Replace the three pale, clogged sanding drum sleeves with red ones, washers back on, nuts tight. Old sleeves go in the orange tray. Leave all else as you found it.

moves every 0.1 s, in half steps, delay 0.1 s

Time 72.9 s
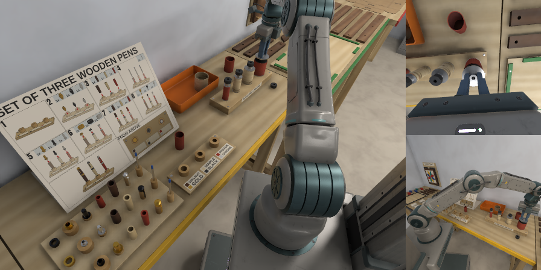C547 R569632483500600500562500578017e567556396

R500498500
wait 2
R500510500
R500518500
R500520500
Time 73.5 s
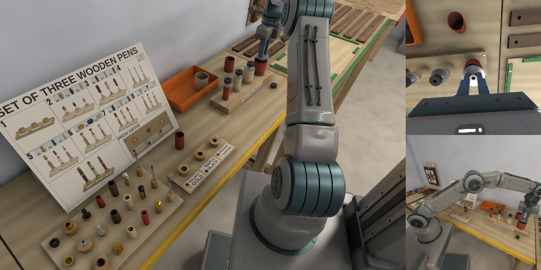C547 R570632483500600500562500578017e567556396

R500514500
hold
R500502500500500500515
R500500500
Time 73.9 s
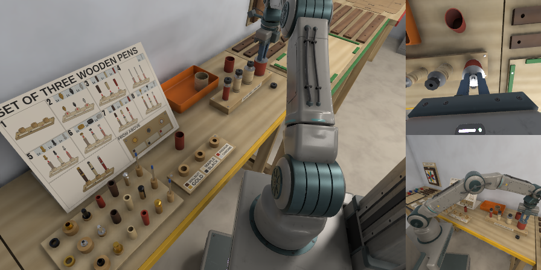C547 R570635483500600500562500578017e567557397

hold
hold
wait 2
R500492500
R500484500
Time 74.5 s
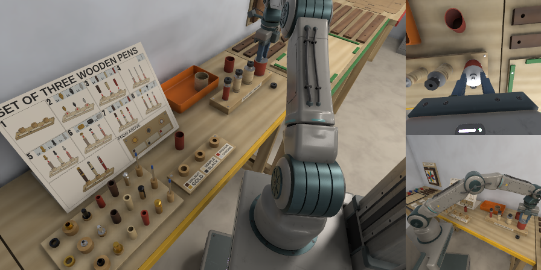C547 R570635483500600500562500578032e567557397

R498474499
R504470493500500500507
R533486468
R564514440
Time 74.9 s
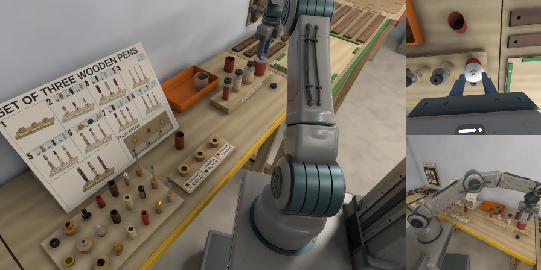C547 R570630482500600500562500578039e567556396

R573556432
R562588444
R538600464
R519584481
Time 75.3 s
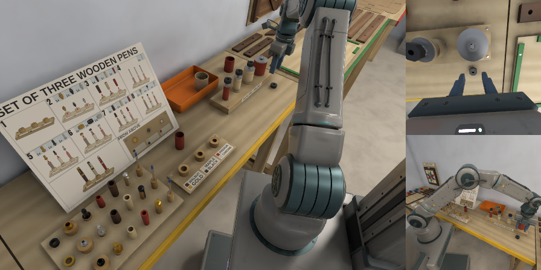C547 R584643470500600500562500578039e573548390

R505550491
hold
hold
hold
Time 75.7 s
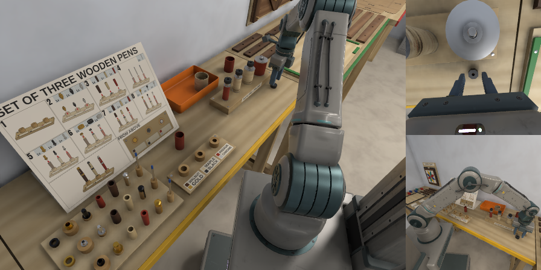C547 R585652468500600500562500578039e575551392

hold
R500516500
R500530500
R501532498
R503522499e509508505
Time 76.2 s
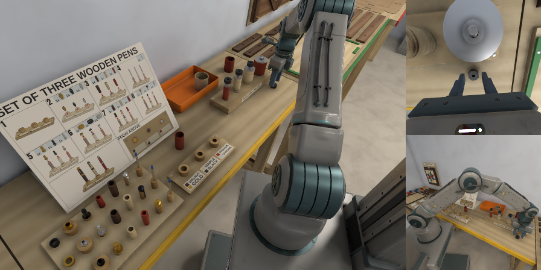C547 R585655468500600500562500578039e575552393

R503514499e510506503
R500510500
R500506500
hold
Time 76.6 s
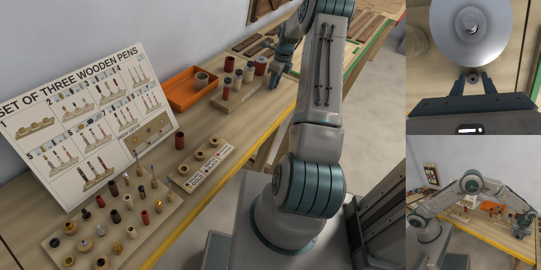C547 R585659469500600500562500578039e576554394

R501500498500500500461
hold
hold
R500498500
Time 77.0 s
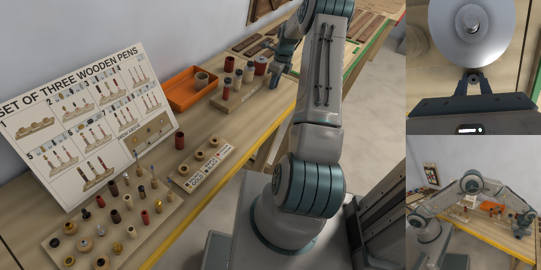C547 R585659468500600500562500578025e576554394

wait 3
R500488500
R497472501
R493440503
R490414508
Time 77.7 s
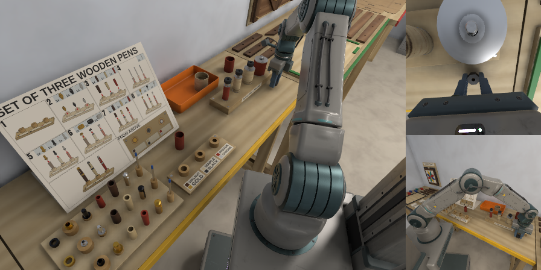C547 R585655468500600500562500578025e576552393

R483398517
R471402525
R457412537
R449426546
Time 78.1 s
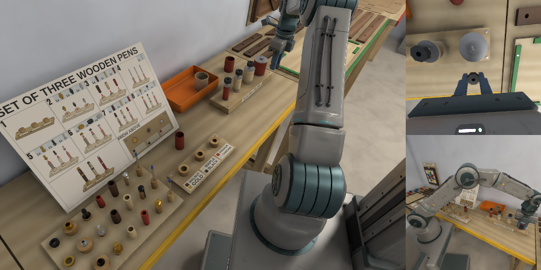C547 R581635472500600500562500578025e573547390

R446450551
R450478549
R467506532
R488524512
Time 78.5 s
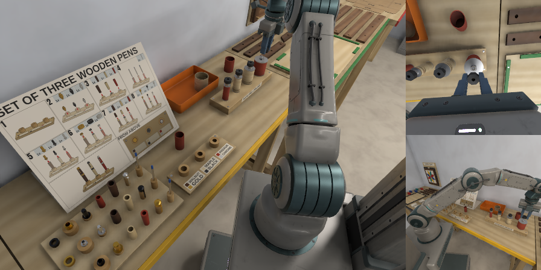C547 R570626482500600500562500578025e568553394

R502524501
R503520499
R500514500
R500510500
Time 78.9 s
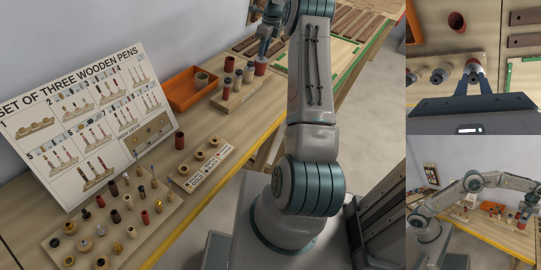C547 R570631483500600500562500578025e567556396

hold
hold
R501500498500546500500
R501500498500592500500
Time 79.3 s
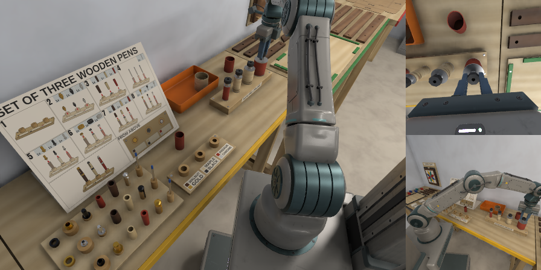C547 R569632483500600500564500577025e567556396

R500500500500614500500
R500500500500614500500
R500500500500616500500
R500500500502616501500
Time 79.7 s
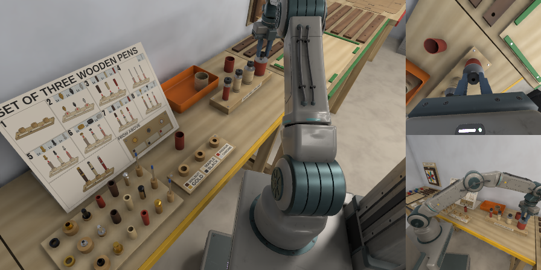C547 R570632483500600500600500508025e563556397

R500500500502614501500
R498500499502614501500
R497500501502614501500
R497500501501616503500
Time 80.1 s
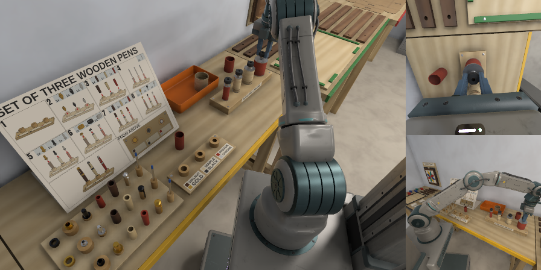C547 R570632483501600500574499433025e559557397

R497500501501616503500
R497500501502614501500
R497500501502614501500
R496500502502614501500
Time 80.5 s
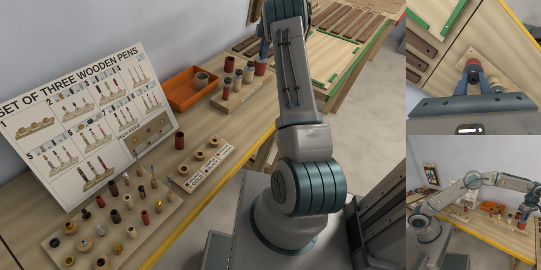C547 R570632483500600499501499400025e555558398

R496500502502616501500
R496500502503616502500
R496500502502614501500
R496500502502614501500
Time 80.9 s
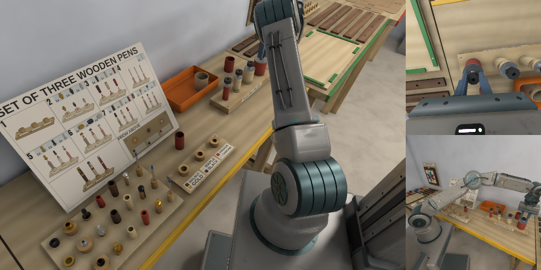C547 R570632483500600499427499431025e551560398

R495500504502616501500
R495498504502608501500
R495494504503568499500
R495488504503528499500
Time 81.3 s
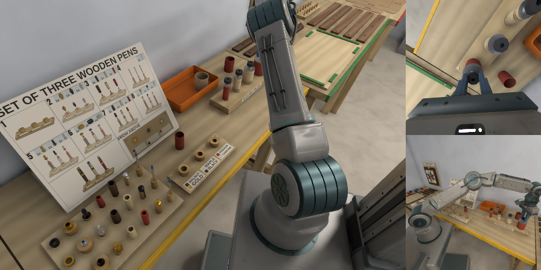C547 R570632483500600499400500501025e548562399

hold
hold
R496488502502498501510
R496488502502498501508
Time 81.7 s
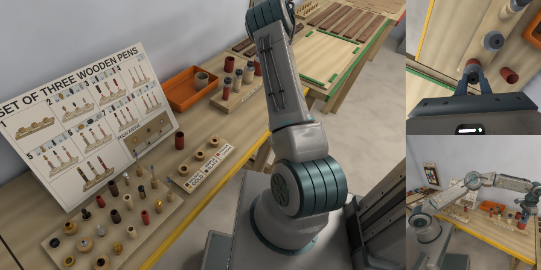C547 R570632483500600499400500507025e547562399

hold
hold
R503502502500492500500
R502500501501450498500
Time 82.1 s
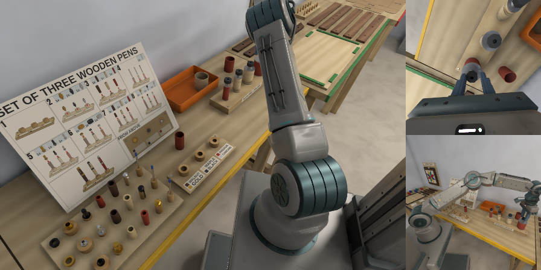C547 R569631483500600500400500506033e547562398

R503500499501404498500
R501500498500380500500
R503502499500374500500
R500500500501374498500
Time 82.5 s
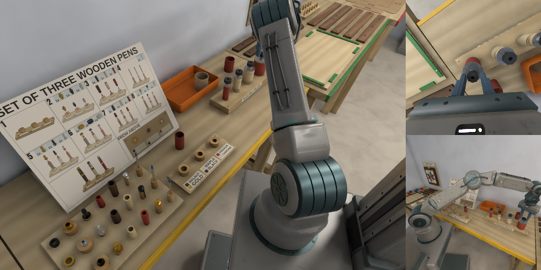C547 R569631483500600500418500443033e550560398

R500500500501374498500
R500500500498374499500
R500500500498374499500
R501500498500374500500
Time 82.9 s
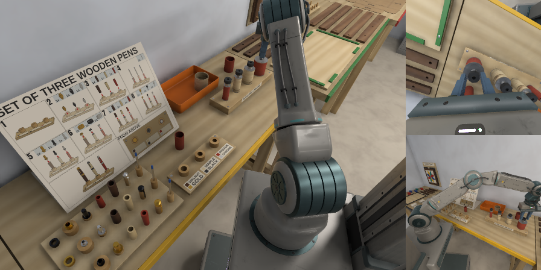C547 R570631483500600499493499400033e554559398

R501500498500374500500
R500502500501374498500
R497502501501374498500
R497500498500374500500
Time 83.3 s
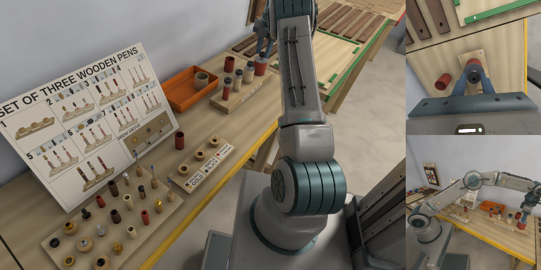C547 R570631483500600500574500433033e558557397

R501498498498374499500
R502500501498374499500
R500500500501376498500
R500502500500376500500
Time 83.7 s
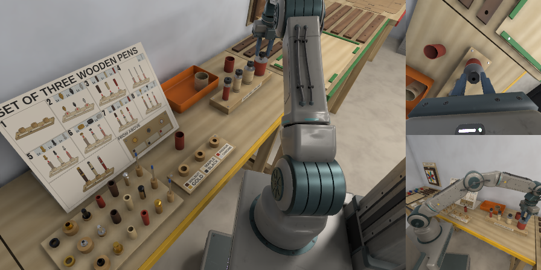C547 R569631483500600500599500516033e562556397

R501500498500374500500
R500502500500374500500
R498500499501374498500
R500500500501374498500
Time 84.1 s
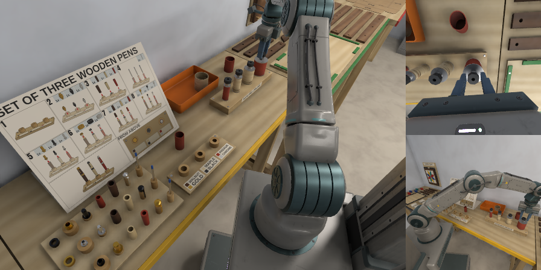C547 R569632483500600500549500587033e567556396

R500502500500374500500
R503502499498374499500
R501500498501374498500
R500500500501374498500
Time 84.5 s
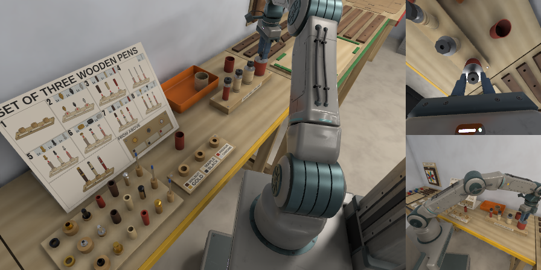C547 R570632483500600500463500593033e571557396

R500500500500376500500
R500502500498376499500e528512500
R500502500500382500500
R500500500500424500500
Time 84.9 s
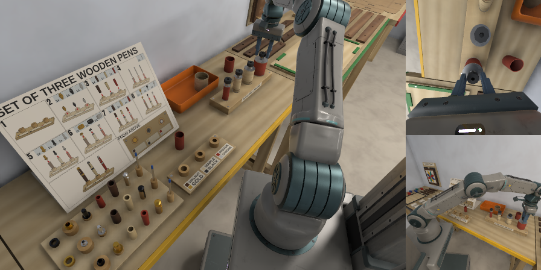C547 R569632483500600500404500529033e576558396

R500498500500470500467
hold
R498500499
R498500499500500500500
hold
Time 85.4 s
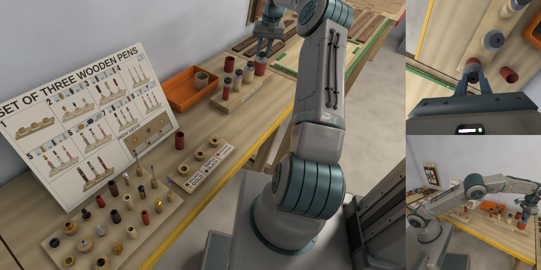C547 R570632483500600500400500506025e578559396

hold
R498500499500550500500
R498500499500600500500
R498500499500624500500
R497500498502626501500
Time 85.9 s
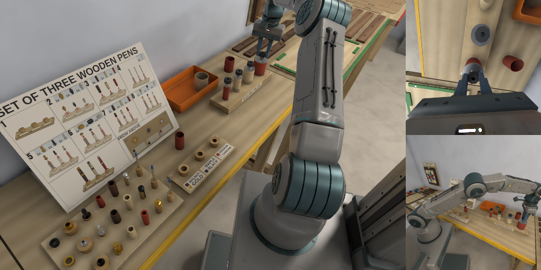C547 R570632483500600500413500549025e576558396

R496500500502626501500
R496500500502626501500
R496500500501626503500
R496500500502626501500
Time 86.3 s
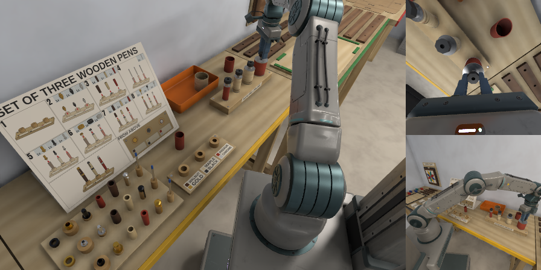C547 R570632483501600500484500599025e572557396

R495500501502626501500
R496500502502626501500
R496498502502626501500
R495498504502626501500
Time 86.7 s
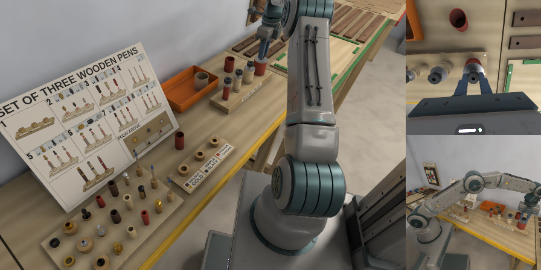C547 R570632483500600499567500574025e567557397

R495498504502626501500
R495498504502624501500
R497498505503624499500
R497498505503626499500
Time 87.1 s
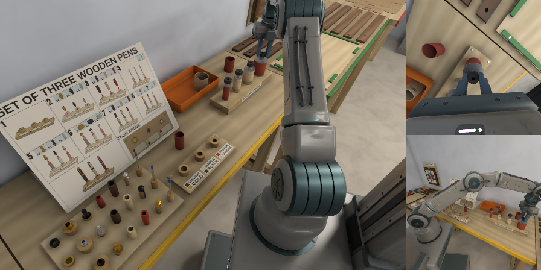C547 R570632483500600499600500494025e562557397

R500498504503626499500
R500498504503626499500
R500498504503626499500
R500498504503626499500
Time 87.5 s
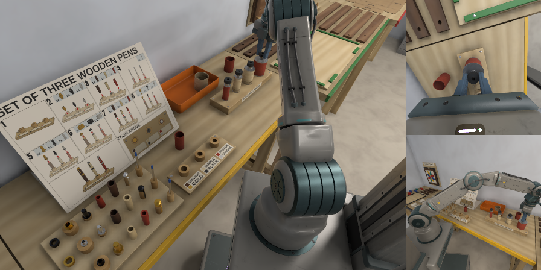C547 R569632483500600499558499418025e558558397

R500498504503626499500
R501498503503626499500
R499498502502626501500
R499498502500626500500
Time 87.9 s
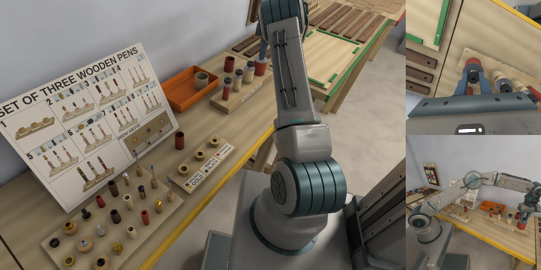C547 R569632483500600499472499404025e554559398

R499498502500626500500
R500498500502626501500
R500498500500626500500
R500498500500618500500
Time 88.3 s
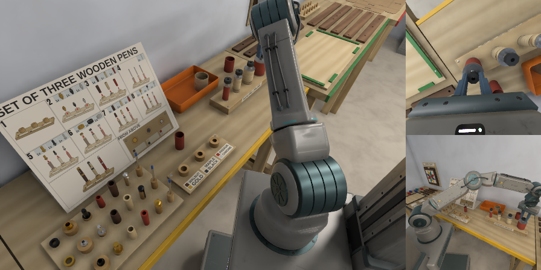C547 R570632483500600500407500462025e550561398

R498498499500576500500
R497498501500530500510
R496498500500506500508
hold
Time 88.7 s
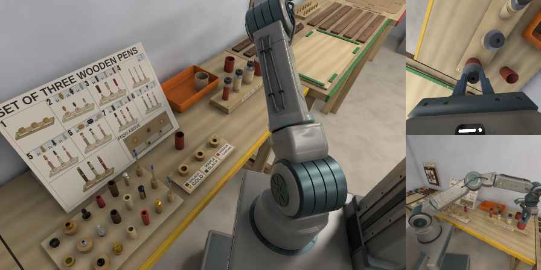C547 R570632483500600500400500507034e548563399

hold
R503500499500490500500
R503500499500450500500
R503500499500404500500
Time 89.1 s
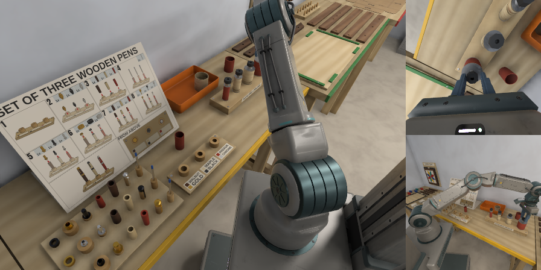C547 R569632483500600500400500501033e547563399

R503500499501380498500
R501500498501376498500
R498498499500374500500
R500498500500374500500
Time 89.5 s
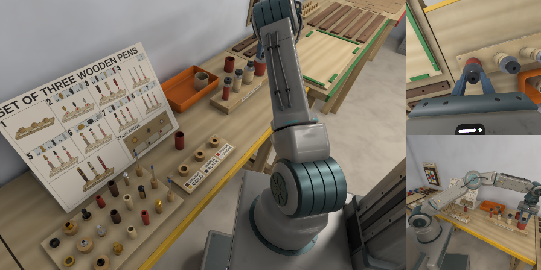C547 R569632483500600500432500426033e550560398

R502500501500374500500
R500500500499374497500
R500500500499374497500
R500500500500374500500
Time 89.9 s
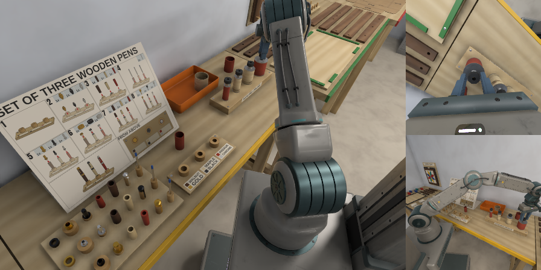C547 R569632483500600500516500401033e555559398

R501500498500374500500
R501500498500374500500
R498500499498374499500
R500498500498374499500
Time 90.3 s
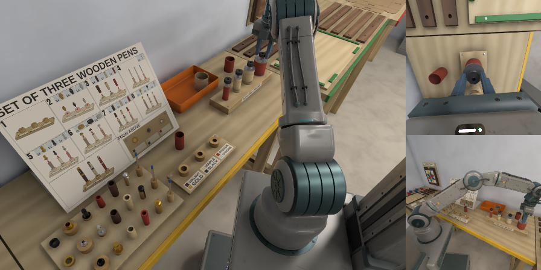C547 R569632483500600500587500451033e559557397

R500500500501374498500
R500500500501374498500
R498500499500374500500
R500500500498376499500
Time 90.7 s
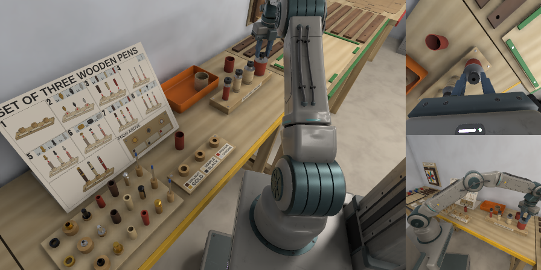C547 R569632483500600500593500538033e563556397

R500500500500376500500
R500500500500374500500
R500500500500374500500
R500500500501374498500
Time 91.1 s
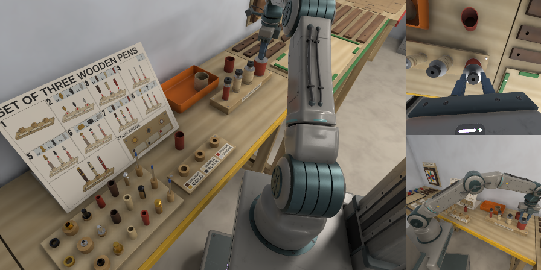C547 R569632483500600500529500596033e568556396

R501500498501374498500
R499500497500374500500
R500500500498374499500
R500500500500374500500
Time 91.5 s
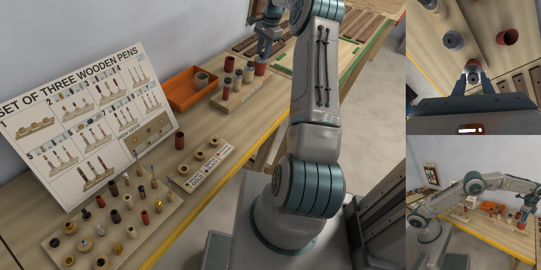C547 R569632483500600500443500582033e572557396

R500500500500374500500e528508500
R501500498500384500500
R502500501500424500500
R500500500500470500467
